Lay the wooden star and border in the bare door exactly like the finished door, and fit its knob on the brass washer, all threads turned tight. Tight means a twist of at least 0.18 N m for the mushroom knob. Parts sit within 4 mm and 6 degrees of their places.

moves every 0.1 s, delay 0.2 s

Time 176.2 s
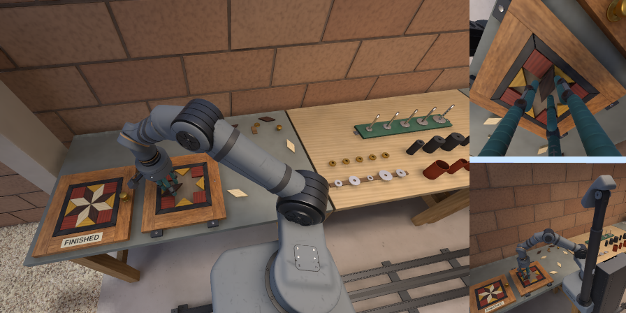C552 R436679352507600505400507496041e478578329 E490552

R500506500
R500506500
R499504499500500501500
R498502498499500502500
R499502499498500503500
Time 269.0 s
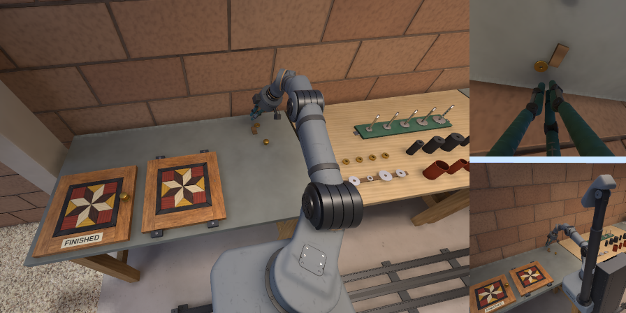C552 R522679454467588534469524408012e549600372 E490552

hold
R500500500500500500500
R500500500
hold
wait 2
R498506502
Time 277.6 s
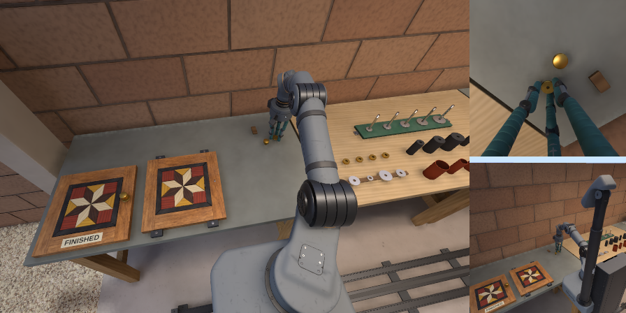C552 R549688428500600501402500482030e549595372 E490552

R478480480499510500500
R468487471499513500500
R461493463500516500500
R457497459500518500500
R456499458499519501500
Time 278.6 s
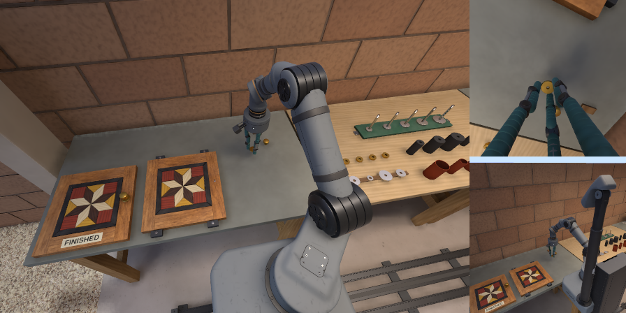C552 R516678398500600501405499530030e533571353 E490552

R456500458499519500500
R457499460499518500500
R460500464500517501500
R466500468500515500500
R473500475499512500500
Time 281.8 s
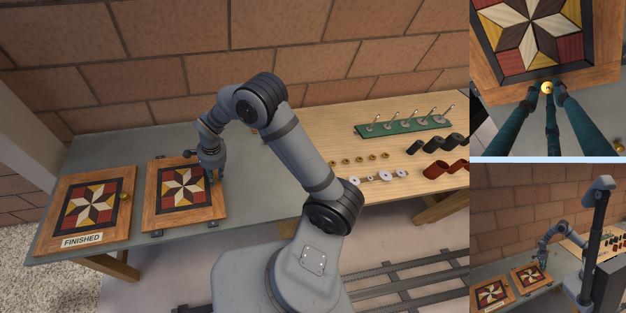C552 R477683363498600501436498577030e510568336 E490552

hold
R499499499500500500504
R499494499
R501489501500499500500
R507487507500496500500
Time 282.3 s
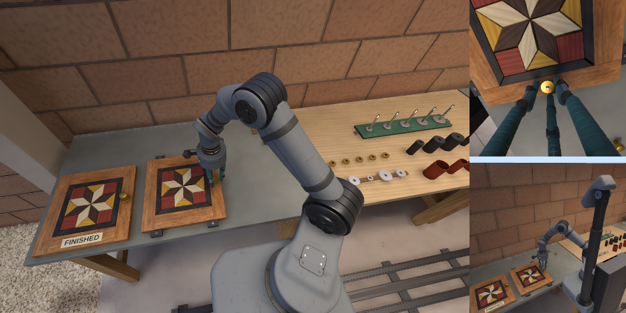C552 R477683363499600501436498577038e509568336 E490552

R513488513500491500500
R521492521500485500500
R527497527500479500500
R532500531500475500500
R535500533500473500500
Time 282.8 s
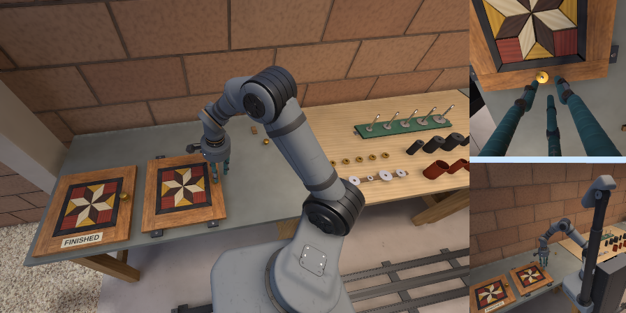C552 R483678368499600501426498567042e515565337 E490552

R536500534500472500500
R535500534500472499500
R535501534501472499500
R535500534501472500500
R536500534500472500500
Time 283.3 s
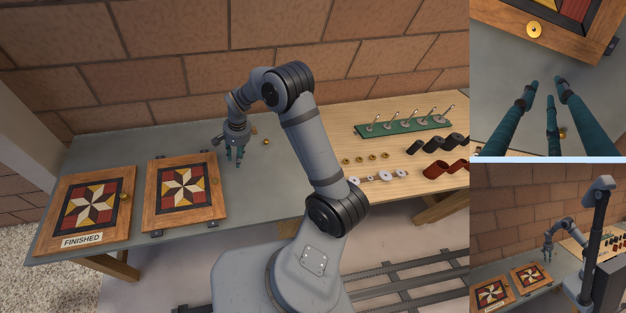C552 R501678385499600500403499524042e525567347 E490552

R536500534500472500500
R535501534501471500500
R534500534501472500500
R531500530501475499500
R527501526501478499500
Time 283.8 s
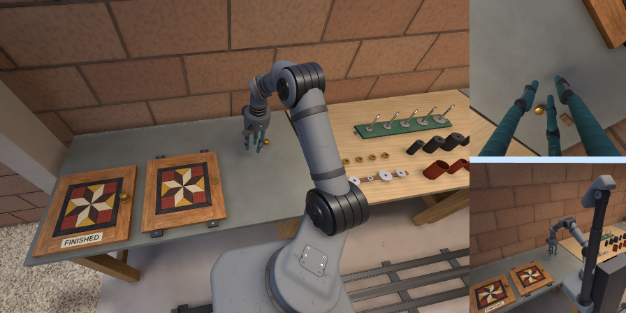C552 R521678404499600500404499472042e536573357 E490552

R521501521501483500500
R516501516501487500500
R510503510501491499500
R506504505500494499500
hold
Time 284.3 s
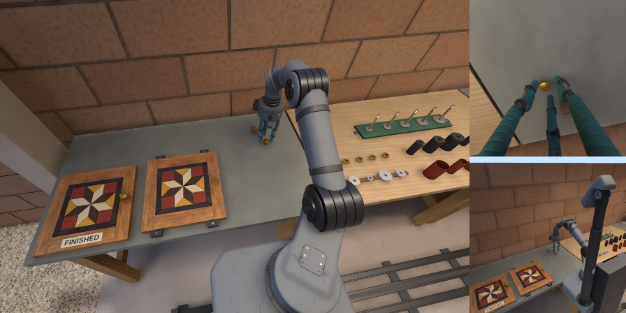C552 R534678416499600500420499440042e542580364 E490552

hold
R499500500
hold
hold
R500503500
R501507500
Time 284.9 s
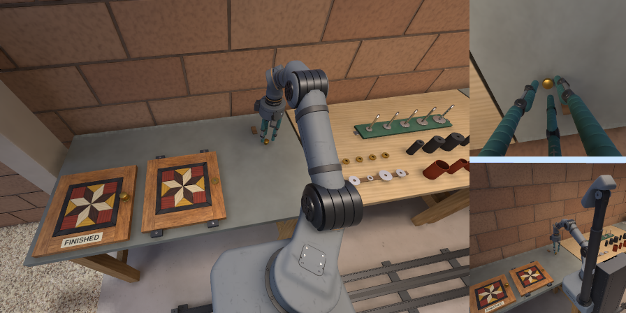C552 R536679418500600500424500436042e543581365 E490552

R501512500e503509500
R500516500
R500513500
R500508500
R500504500
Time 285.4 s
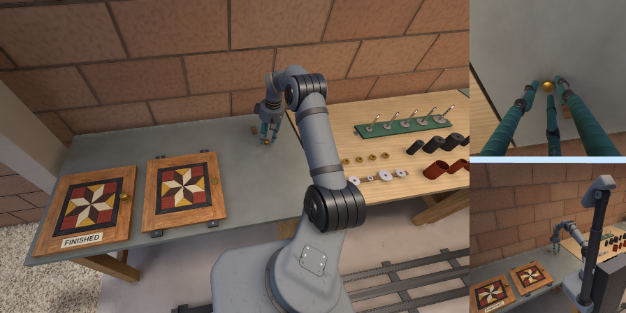C552 R536683418500600500424500435042e543585366 E490552

hold
hold
R500499500500500500478
hold
R500500500
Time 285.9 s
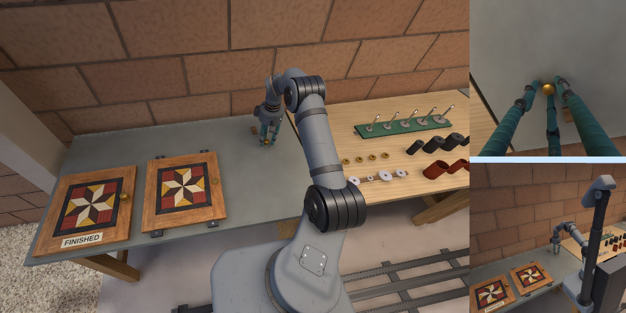C552 R536686418500600500424500436042e543586366 E490552

hold
hold
hold
hold
R500500500500500500490
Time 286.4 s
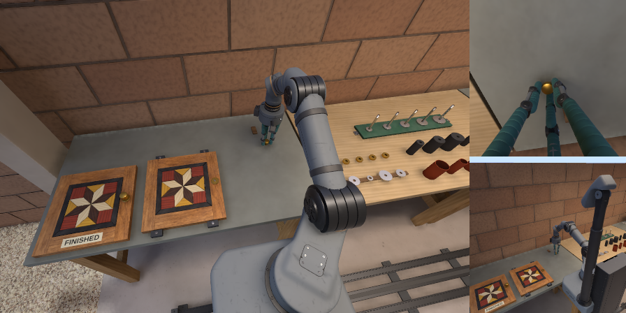C552 R536686418500600500424500436027e543586366 E490552

hold
hold
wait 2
R500495500
R499488499
R495481496500497500500
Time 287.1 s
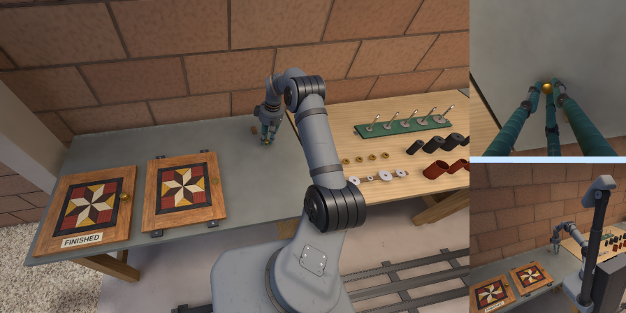C552 R536686418500600500423500436026e543586366 E490552

R490477490500493500500
R480480480500487500500
R470486472500482500500
R462493465499479500500
R459497461499477500500
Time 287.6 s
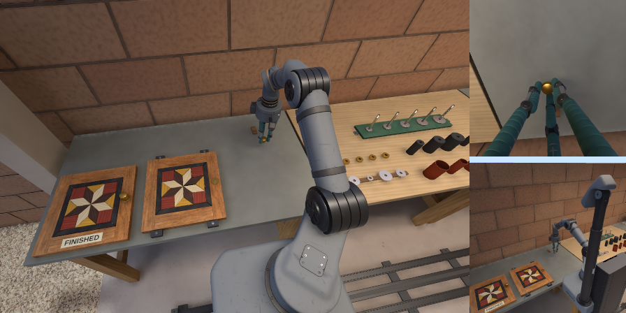C552 R529676412500600501434501425026e541578361 E490552

R458499459499476500500
R458500458499476500500
R458500459499476500500
R458500460499476500500
R457499460499476501500
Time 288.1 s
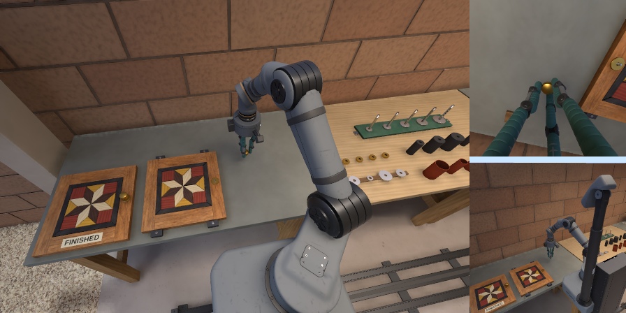C552 R507675391501600501472501404026e530568349 E490552

R458499460499477501500e478495480
R463500463499479500500e480498481
R468500469499481500500
R474500476499485500500
R481500482500489500500
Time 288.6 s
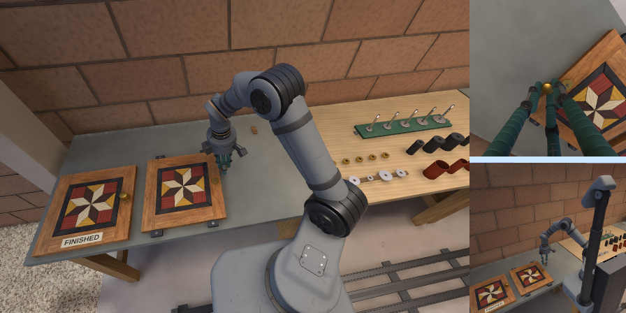C552 R485675370501600501514501401026e518565338 E490552

R488502488500493501500
R494503494500496501500
R498502498
hold
hold
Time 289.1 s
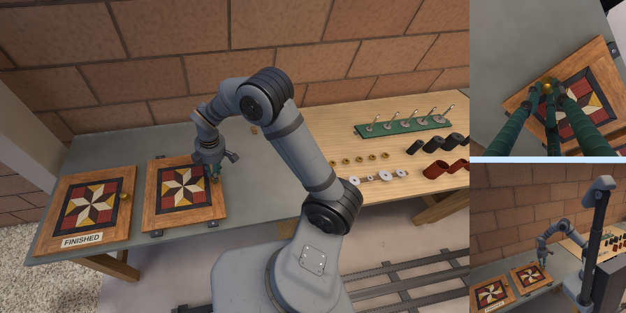C552 R477676363500600501529501404026e512564334 E490552

R500500500
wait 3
R500501500500499500500
R499503500
R499505500
R500505500
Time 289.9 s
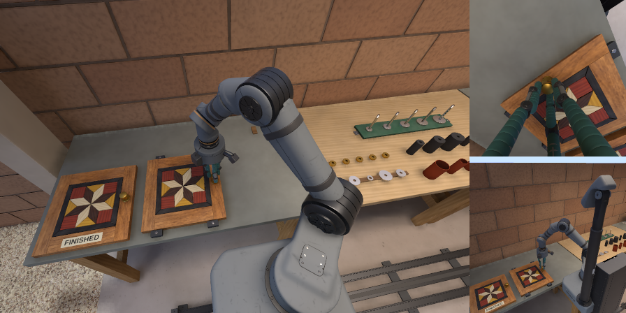C552 R477676363500600501529501404026e511565334 E490552

R501504500
R500503500
R500502500
hold
hold
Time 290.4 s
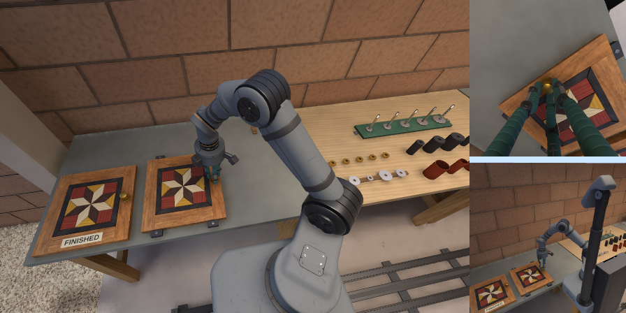C552 R477678363500600501530501405026e510566335 E490552

R500501500500523500500
R500501500500545500500
R500501500500555500500
R500501500500555500500
R500501500500555500500
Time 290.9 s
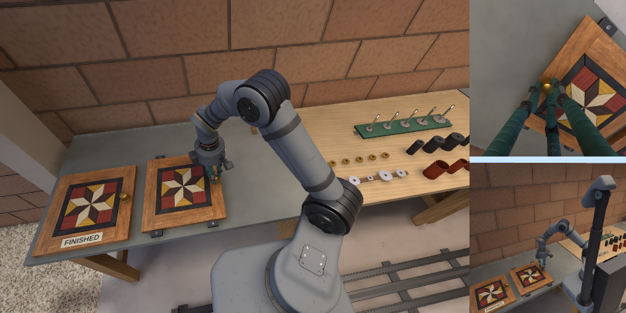C552 R477678363500600500488500401026e510566335 E490552

R500501500500555499500e503505498
R500501500500555499500
R500501500500555500500
R500501500500555500500
R500501500500555499500
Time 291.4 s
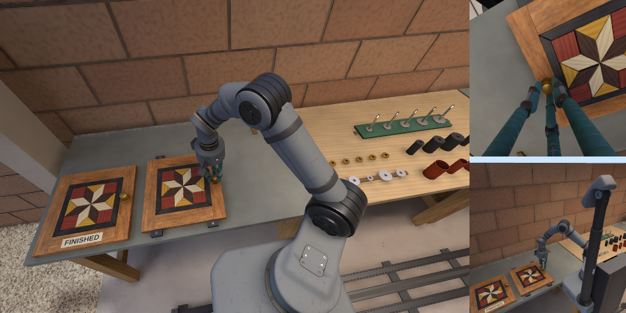C552 R477679363500600500409500459026e511567335 E490552

R500501500500555499500
R500501500501555499500
R500501500501555499500
R500501500500555499500
R500501500500555500500
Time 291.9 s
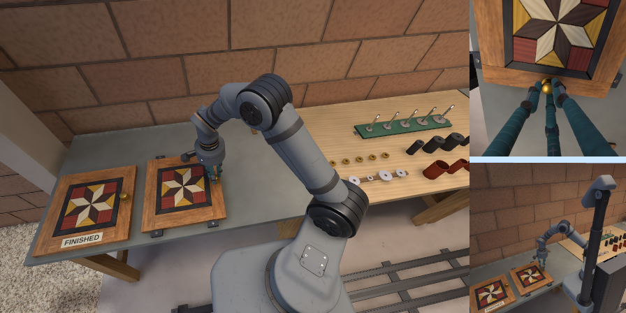C552 R477679363500600500417500556026e512568334 E490552

R500501500500554499500e503504498
R500501500500554499500
R500501500501555499500
R500501500501555499500
R500501500500552499500
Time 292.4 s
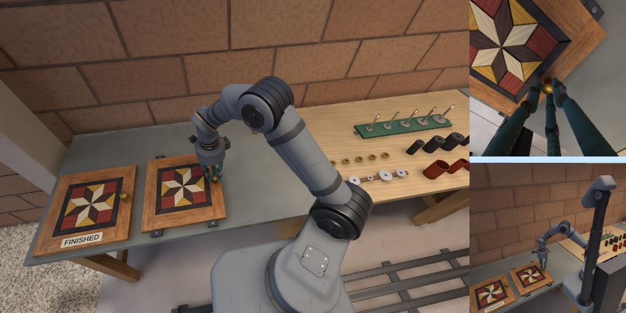C552 R477678363500600500504500600026e513569334 E490552

R500501500500532500500
hold
R500501500500502500500
hold
hold
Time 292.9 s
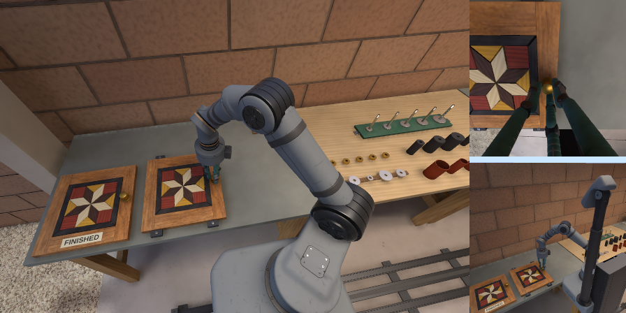C552 R477678363500600500560500580026e513569334 E490552

R500501500500497500510
R500501500500492500508
R500501500500474500500
R500500500500455500500
R500500500500446500500
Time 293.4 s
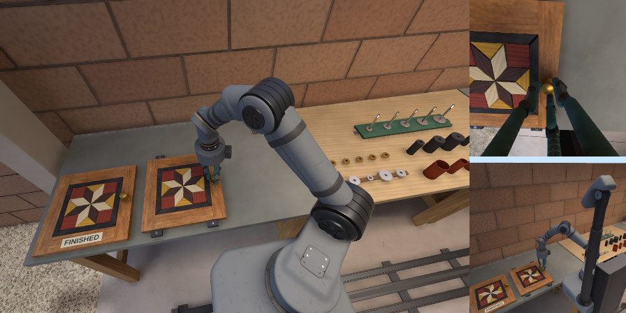C552 R477679363500600500556500583031e513569334 E490552

R500500500500445500500
R499500500500445500500e500500499
R500500500500444500500
R501500500499444501500
R500500501499444501500
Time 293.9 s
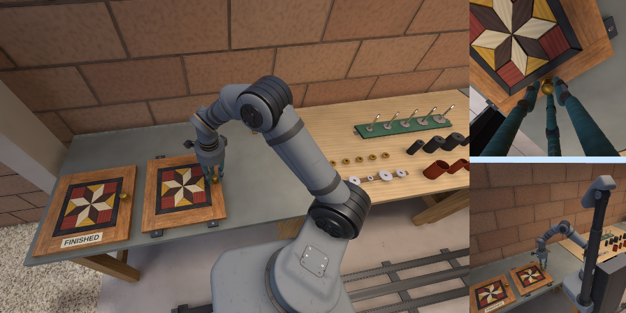C552 R477679363500600500457500590035e512569334 E490552

R499500500500445500500
R500500500500445500500
R500500499500445500500
R500500500500445500500
R500500500499444500500
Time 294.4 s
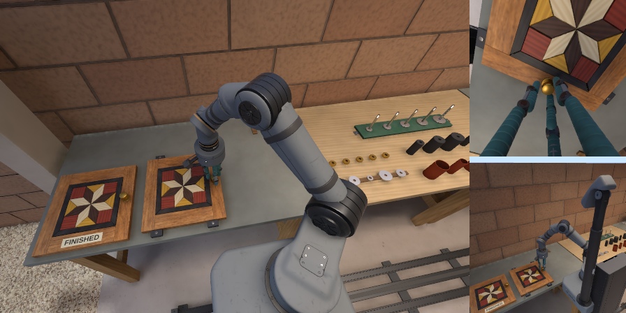C552 R477679363500600500400500510035e511567335 E490552

R500500500499444500500e500500501
R500500501499444500500
R500500500500445501500
R500500500500445501500
R500500500500444500500
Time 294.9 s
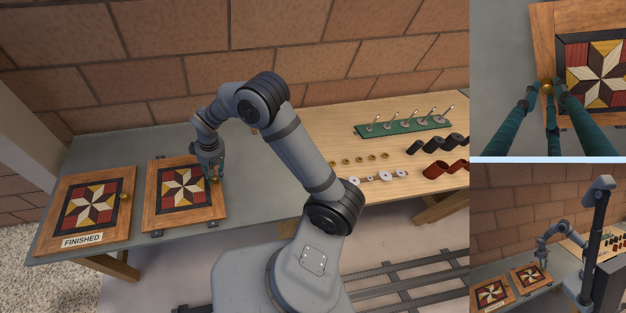C552 R477679363500600500441500419035e510567335 E490552

R500500500500444500500
R500500500500444500500
R500500500500445500500e500503500
R500500500500445500500
R501500500500445500500
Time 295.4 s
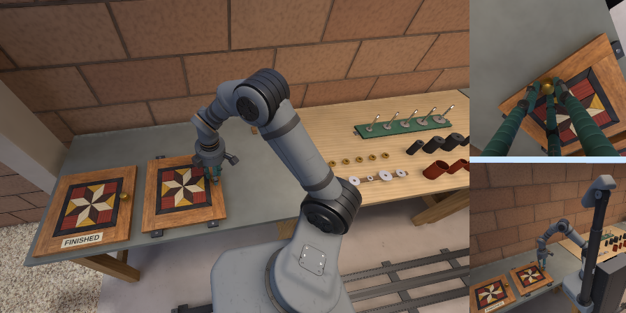C552 R477679363500600500540501408035e510566335 E490552

R500500500499444500500
R500500500499445500500
R500500500500447500500
R500500500500454500500
R500500500500464500485
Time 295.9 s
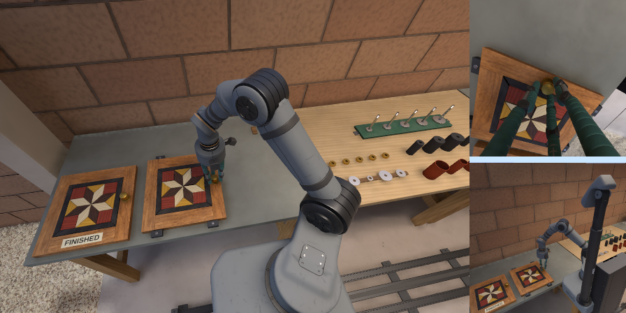C552 R477679363500600500599500486035e510566336 E490552

R499500500500478500500
R500500500500491500500
R500500500500501500500
R500500500500510500500
R500500500500528500500
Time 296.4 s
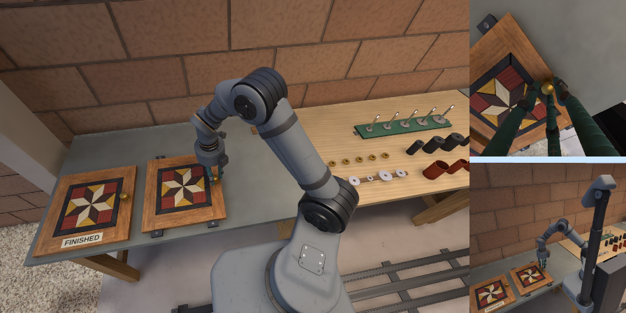C552 R477679363500600500595500531035e509565336 E490552

R500500500501544500500e502502498
R500500500501552500500
R500500500500554500500
R500500500500554500500
R500500500500554500490
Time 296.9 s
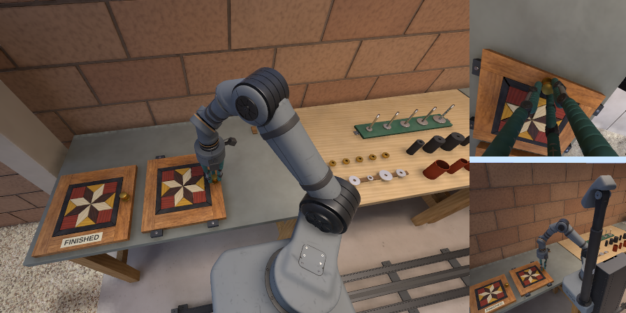C552 R477679363500600500593500464027e510565335 E490552

R500500500500554500500e503504499
R500500500500554499500
R500500500500554500500
R500500500500555500500
R500500500500554499500
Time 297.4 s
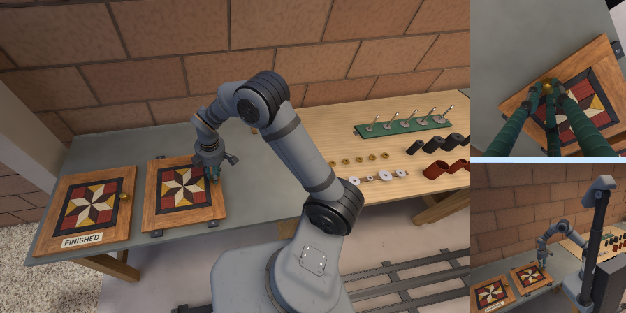C552 R477679363500600500520500402026e510567335 E490552

R500499500500554499500
R500499500500554499500
R500499500500554500500
R500499500501554500500
R500499500501554499500e501504498
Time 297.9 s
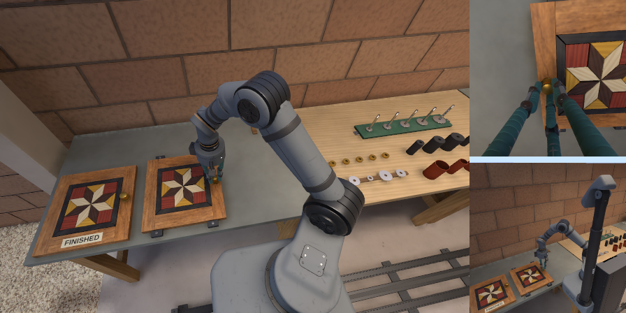C552 R477679363500600500428500431026e511567335 E490552

R500499500500554499500
R500499500500554500500
R500499500501554500500
R500499500501554500500
R500499500500554500500
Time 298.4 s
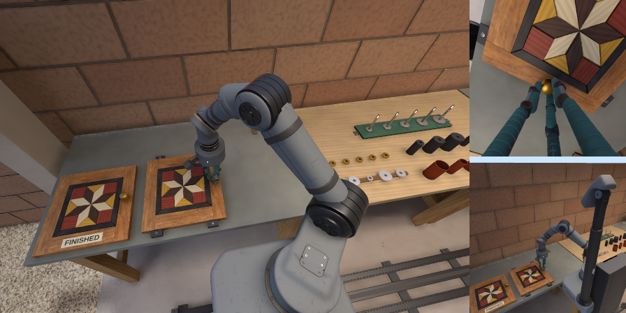C552 R477679363500600500403500524026e511568335 E490552

R500499500500554500500
R500499500501554499500
R500499500500554499500e503504498
R500499500500555499500
R500499500501554500500
